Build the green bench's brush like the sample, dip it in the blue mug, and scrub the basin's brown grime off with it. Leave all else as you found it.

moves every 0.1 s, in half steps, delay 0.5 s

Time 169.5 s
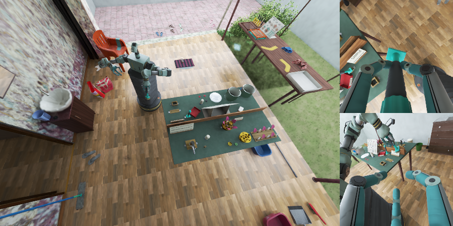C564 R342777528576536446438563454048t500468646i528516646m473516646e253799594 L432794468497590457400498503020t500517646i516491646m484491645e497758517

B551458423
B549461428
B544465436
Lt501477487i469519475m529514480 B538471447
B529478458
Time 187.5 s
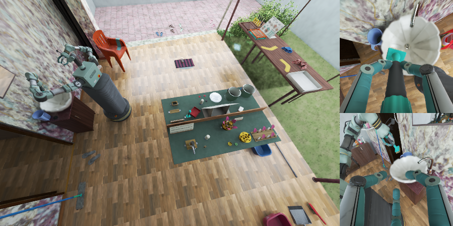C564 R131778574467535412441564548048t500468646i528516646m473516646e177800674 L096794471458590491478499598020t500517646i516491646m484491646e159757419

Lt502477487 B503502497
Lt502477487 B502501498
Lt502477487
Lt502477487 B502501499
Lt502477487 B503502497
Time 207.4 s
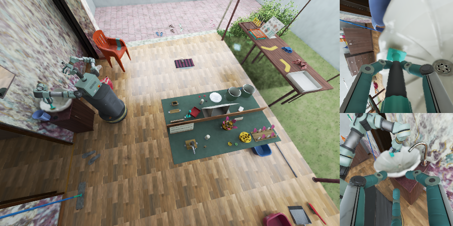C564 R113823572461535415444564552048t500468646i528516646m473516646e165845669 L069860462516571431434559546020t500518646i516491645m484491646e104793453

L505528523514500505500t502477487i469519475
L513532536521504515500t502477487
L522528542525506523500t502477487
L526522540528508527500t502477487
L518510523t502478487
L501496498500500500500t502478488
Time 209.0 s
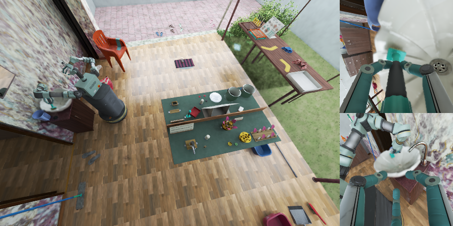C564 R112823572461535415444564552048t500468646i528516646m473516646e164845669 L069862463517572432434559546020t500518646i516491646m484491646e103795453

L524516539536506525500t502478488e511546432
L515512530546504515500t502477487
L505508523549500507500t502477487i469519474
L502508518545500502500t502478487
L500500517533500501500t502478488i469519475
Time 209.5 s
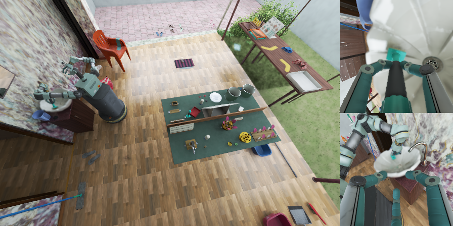C564 R112823571461535415444564552048t500468646i528516646m473516646e165845669 L070866468508579439431548553020t500518646i516491646m484491646e103797450

L500488517522500501500t502478488i470519476
L504484515517500493500t502478487i469519475
L512490511514498480500t502478488
L517502504510496475500t502478488
L515512496504496481500t502478487
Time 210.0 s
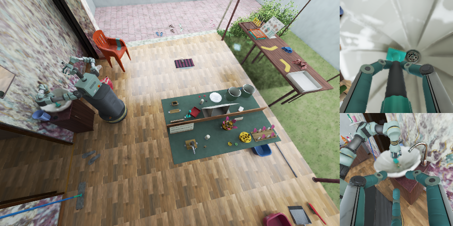C564 R112823571461535415444564552048t500468646i528516646m473516646e165845669 L072870476499595470428520567020t500518646i516491646m484491646e108809432

L509512494499498492500t502478487
Lt502478487
Lt502478487
L504502498t502477488
Lt502477488
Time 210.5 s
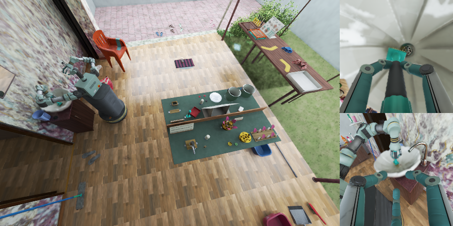C564 R112823571461535415444564552048t500468646i528516646m473516646e165845669 L074869478510597480429521567020t500518646i516491646m484491646e108810432

Lt502477487
L503498495496500495500t502477487
L507492490490500490500t502477487
L510490485479500485500t502477487
L513490485469500481500t502477487
L519488484464500482500t502477487
L526488484460500487500t502477487
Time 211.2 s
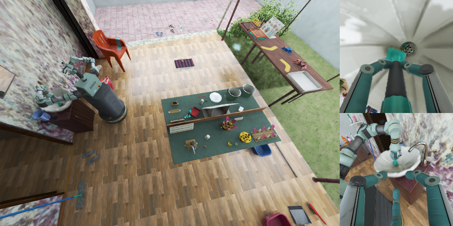C564 R112823572461535415444564552048t500468646i528516646m473516646e165844669 L075870478512597479429523567020t500518646i516491646m484491646e107811432

L534484483459504496500t502477487
L541480480459506503500t502477487
L542476478464506506500t502477487
L538474478470504504500t502477487
L529472479477502501500t502477487
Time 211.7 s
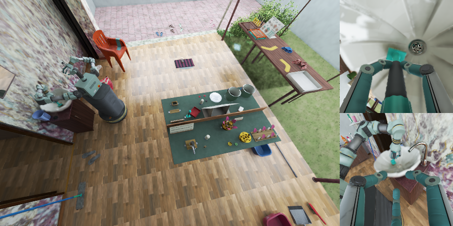C564 R112823572461535415444564552048t500468646i528516646m473516646e165845669 L077869474523589461433544560020t500518646i516491646m484491646e104804441

L523470482482500497500t502477487
L516476484t502477487
L509484491494500498500t502477487
Lt502477487
Lt502477487
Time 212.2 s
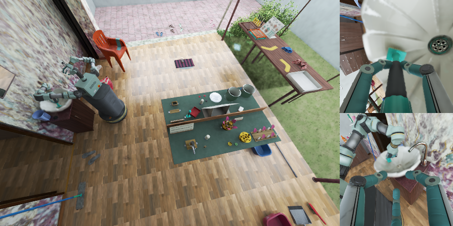C564 R113823572461535415444564552048t500468646i528516646m473516646e165844669 L084864470520577439434557550020t500518646i516491646m484491646e104797446

Lt502477487
Lt502477487
Lt502477487
Lt502477487
L501498498t502477487
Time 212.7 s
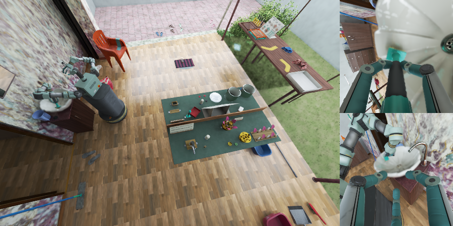C564 R112823571461535415444564552048t500468646i528516646m473516646e165844669 L087860467520571432435561545020t500518646i516491646m484491646e106793448

Lt502477487
Lt502477487
Lt502477487
Lt502477487
Lt502477487
L502500501t502477487
L498508506503500502500t502477487
L493516510509502504500t502477487
L484522516515500503500t502477487
L477524518520498499500t502477487
L470524518527496497500t502477487
L466520517531494495500t502477487
L465516515532494493500t502478487i470519476
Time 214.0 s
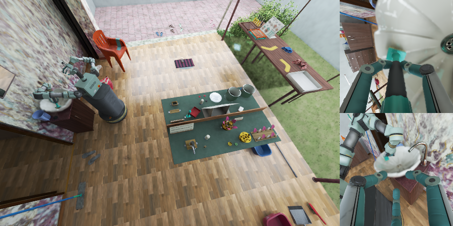C564 R112823572461535415444564552048t500468646i528516646m473516646e165844669 L087861467520571433435561545020t500518646i516491646m484491646e106793448

L473512510526496494500t502478487
L492504501510500497500t502477487i469519475
L513496495490502503500t502478488m526513482
L531488487475504507500t502478488i469519476
L542482483470506508500t502478488i468520474
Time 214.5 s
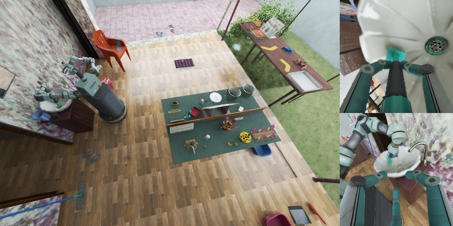C564 R113823572461535415444564552048t500468646i528516646m473516646e165844669 L081867472523582447434553554020t500518646i516491646m484491646e103801445

L542476478469506505500t502478487
L537474475472504502500t502478488
L528472478478502499500t502478487
L519474479485500497500t502478488i468519475
L509490491494500498500t502478488
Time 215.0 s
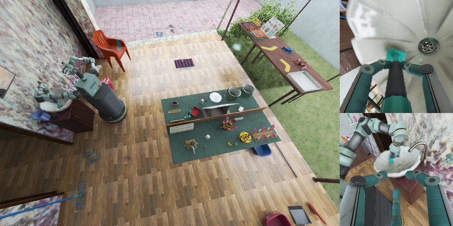C564 R112823572461535415444564552048t500468646i528516646m473516646e165844669 L081867472522582447434553554020t500517646i516491646m484491646e104799445

L498506503503500502500t502478487
L488520514512498501500t502477487i468519473
L478524517519498501500t502477488i470518477
L470524518527496497500t502477488
L463522518531494495500t502477487
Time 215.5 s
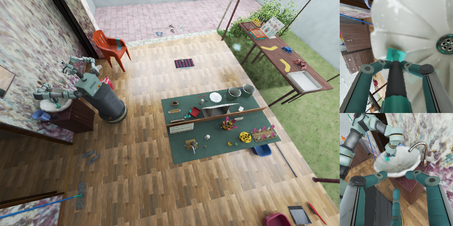C564 R112823572461535415444564552048t500468646i528516646m473516646e165844669 L087862468519572434435560547020t500517646i516491646m484491646e106794448

L461518517538494495500t502478488e491546474
L464516516540494499500t502478488
L474512516541498507500t502478487i470519475
L482506515538500515500t502478487i470519476
L491504513533500519500t502478487
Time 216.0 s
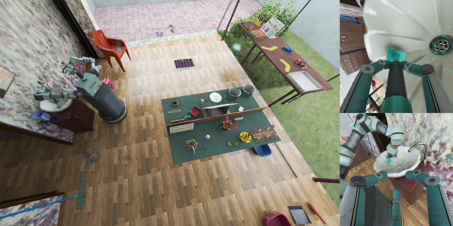C564 R112823572461535415444564552048t500468646i528516646m473516646e165844669 L083865470520578441434556551020t500517646i516491646m484491646e104797446

L494504513529500518500t502478487
L494496513521500512500t502478487
L494486513515500506500t502478488
L500486514518498495500t502478488
L510494514522496486500t502478488
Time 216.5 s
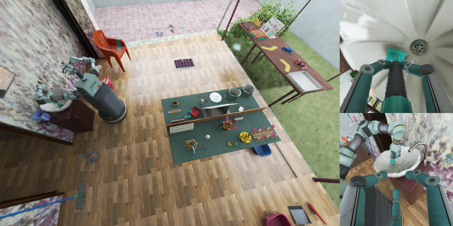C564 R112823571461535415444564552048t500468646i528516646m473516646e165845669 L076869475519593468432536564020t500517646i516491646m484491646e106808435

L514508508518496485500t502478488
L514514500508498489500t502478488m527512483
L508510499t502478488
L506504499t502478488
Lt502478488
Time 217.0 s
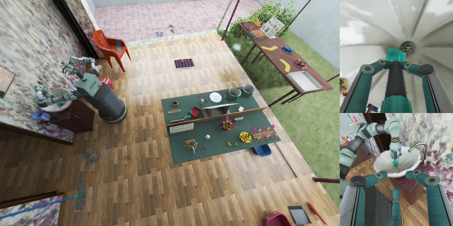C564 R112823571461535415444564552048t500468646i528516646m473516646e165845669 L074869479515598484430522568020t500517646i516491646m484491646e108812431

Lt502478488
Lt502478488
L504500498500500497500t502478488
L510496497495500489500t502478488
L515492493491500479500t502478488
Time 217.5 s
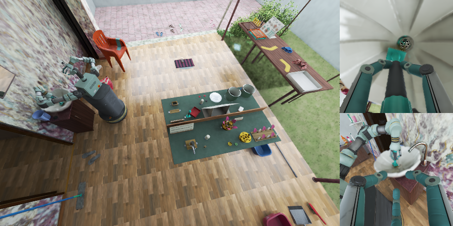C564 R112823571461535415444564552048t500468646i528516646m473516646e165845669 L076870480521597490430522568020t500517646i516491646m484491646e108813430

L519490491484500467500t502478487
L520488489482498463500t502478487
L522488483486498461500t502478487
L524484476494496459500t502478488
L527482465503496461500t502478487
L529478462507494466500t502478487
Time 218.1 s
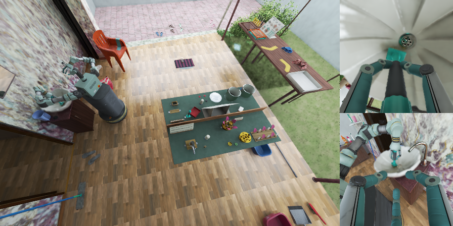C564 R112823571461535415444564552048t500468646i528516646m473516646e165845669 L078870479528595486433530568020t500518646i516491646m484491646e107812432

L530476465507496473500t502478488
L531472470502496477500t502478487
L528472481498500482500t502478487
L524472487495500487500t502478488
L516480494t502478487
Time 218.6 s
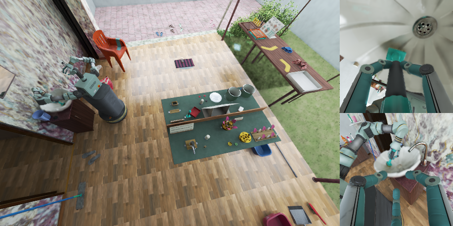C564 R112823571461535415444564552048t500468646i528516646m473516646e165845669 L083867473555581482444552564020t500518646i516491646m484491646e104808439

Lt502478487
Lt502478487
Lt502478487
Lt502478487
L502498501t502478487
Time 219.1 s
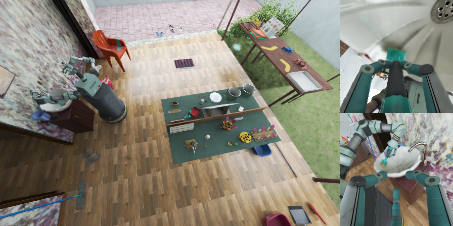C564 R112823571461535415444564552048t500468646i528516646m473516646e165845669 L089861468567572484451560563020t500517646i516491646m484491646e106804438

L498506503502500504500t502478487
L491516506505500511500t502478487
L484522513506500516500t502478487
L477522518503500520500t502478487
L476518524498502520500t502478487i469519474m527512482
L481514523496504519500t502478488i468520473
L496502509497502508500t502478488i470519476
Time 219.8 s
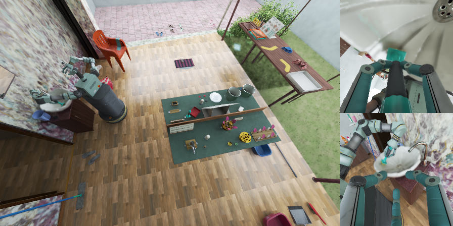C564 R112823571461535415444564552048t500468646i528516646m473516646e165845669 L089862468567573484451560564020t500517646i516491646m484491646e106803438

L511492491502498494500t502478488
L523482477503496482500t502478488
L528476474502498480500t502478488
L528472478500500483500t502478487i469519475
L525474486496500488500t502478487
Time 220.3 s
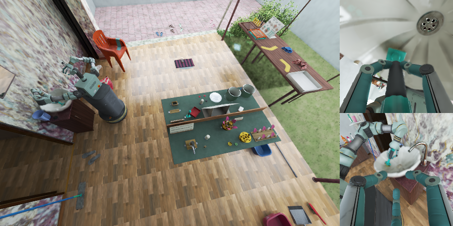C564 R112823571461535415444564552048t500468646i528516646m473516646e165845669 L084867473556581483444552565020t500517646i516491646m484491646e105808437

L511490495498500496500t502478487
L495506507500500503500t502478487i470518476
L482520515502500511500t502478487
L475524522500502517500t502478488
L472522529497504525500t502478488i469519475
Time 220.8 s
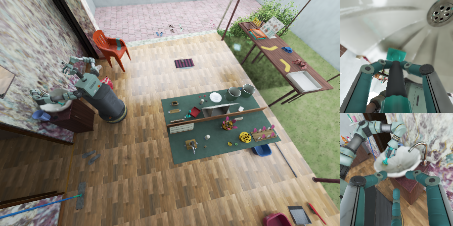C564 R112823571461535415444564552048t500468646i528516646m473516646e165845669 L088863468565575485449557564020t500518646i516491646m484491646e106805436

L473518535492506529500t502478488i467520472
L477512535491506530500t502478488i470519476
L485508531492504526500t502478488
L498502510498502510500t502478488
L510494490503498492500t502478488
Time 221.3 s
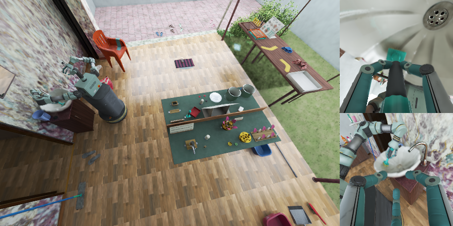C564 R112823571461535415444564552048t500468646i528516646m473516646e165845669 L086865471561578485446555565020t500517646i516491646m484491646e106807437

L521486471509494477500t502478488
L527482462511494471500t502478488
L531478463508496471500t502478488
L532474469503498475500t502478488
L529470479497498480500t502478488i469519475
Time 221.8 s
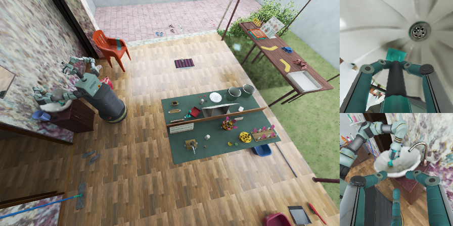C564 R112823572461535415444564552048t500468646i528516646m473516646e165845669 L082868476548585479441549564020t500517646i516491646m484491646e104808439

L526474487495500487500t502478488
L512488496496500495500t502478488
L497506505500500503500t502478487i470518476
L482520512502500511500t502478487
L476524520501502516500t502478488
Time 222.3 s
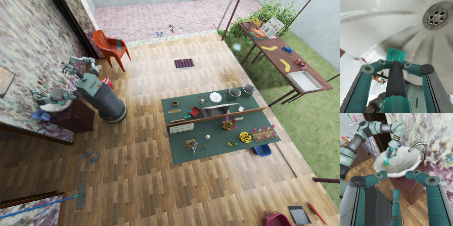C564 R112823571461535415444564552048t500468646i528516646m473516646e165845669 L087864469563576486448555565020t500518646i516491646m484491646e106806436

L473520528498504523500t502478488i469519475
L473518535494506530500t502478488i468520472
L473514538492506536500t502478488i470519476
L477510535495506538500t502478488
L482508526504502540500t502478488
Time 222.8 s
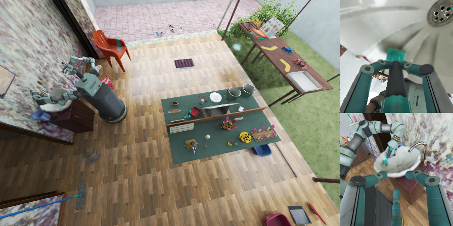C564 R112823571461535415444564552048t500468646i528516646m473516646e165845669 L087864470563577485447556564020t500517646i516491646m484491646e106806437

L484504516514500539500t502478488e515530462
L486506510517500534500t502478487i469519475
L485504507516500529500t502478488
L484494508511500520500t502478488i469520474
L484484508510500514500t502478488i468522471m528511482
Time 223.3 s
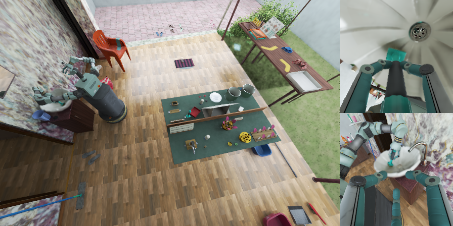C564 R112823571461535415444564552048t500468646i528516646m473516646e165845669 L081868477543588480439545565020t500517646i516491646m484491646e104808438

L490484510517500507500t502479488m529511482
L502492514524498500500t502478488i471519477
L509504511522498496500t502478488
L513512506511498495500t502478488
Lt502478488i471520476
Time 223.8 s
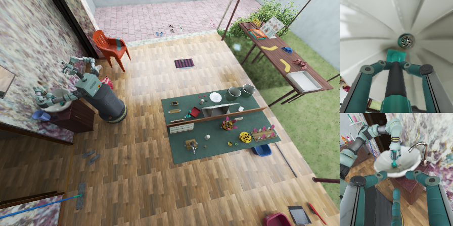C564 R113823571461535415444564552048t500468646i528516646m473516646e165845669 L077870479523597490431523568020t500517646i515490646m483491646e107814430

L506504502501500498500t502478488
Lt502478488
Lt502479488
Lt502479488
L504498501500500497500t502479488
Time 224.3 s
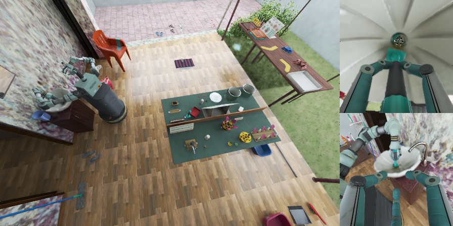C564 R112823571461535415444564552048t500468646i528516646m473516646e165845669 L077870482523597503430515570020t500517646i516490646m484491646e109817427

L509496501500500490500t502478488
L516492502501500481500t502478488i470519476
L522490501501500471500t502478488
L525488503499500463500t502478488
L530486509493500461500t502478488
L536484518488502462500t502478488
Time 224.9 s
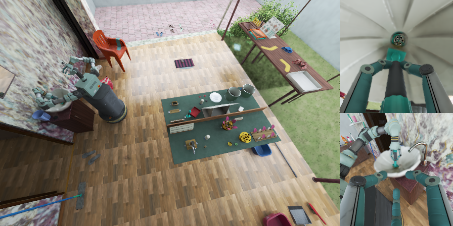C564 R112823571461535415444564552048t500468646i528516646m473516646e165845669 L077870482525597503430516570020t500517646i516491646m484491645e109817427

L542482524480504466500t502478488
L545478527478506472500t502478488
L543474523480506476500t502478488
L540470516487504481500t502478488
L533470509493502485500t502478488
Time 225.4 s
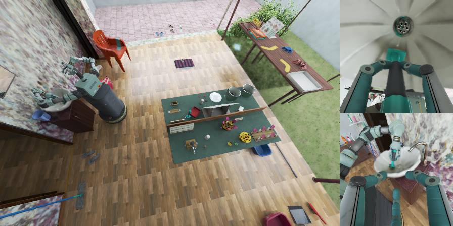C564 R112823571461535415444564552048t500468646i528516646m473516646e165845669 L082868483547588501436533569020t500517646i516491646m484491645e106816431

L528472502498500489500t502478488
L519480501500500493500t502478488m527511483
Lt502478488
Lt502479488
Lt502479488
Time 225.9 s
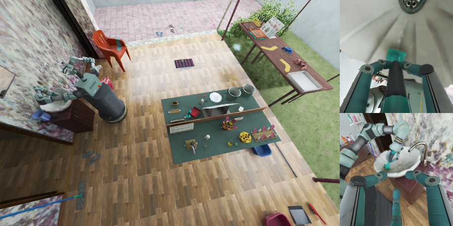C564 R112823572461535415444564552048t500468646i528516646m473516646e165845669 L092863487563576488447554565020t500517646i516491646m484491646e101811441

Lt502478488
L500500500t502478488
L494510498499500504500t502478488
L487520498500500510500t502479488
L475526494504500515500t502479488
L466526489509498519500t502478488
L463520483515496520500t502478488
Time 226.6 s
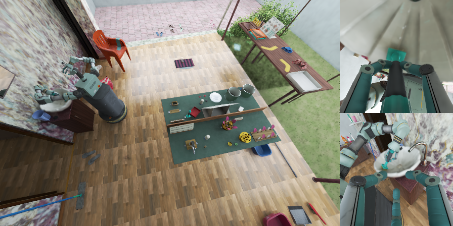C564 R112823571461535415444564552048t500468646i528516646m473516646e165845669 L095860487566574488450557565020t500517646i516491646m484491646e101810441

L468514483516496519500t502479488
L490504493505498506500t502479488
L515492506493502493500t502479488
L535480517485504482500t502478488i470520475
L543474518485504480500t502478488i470519476
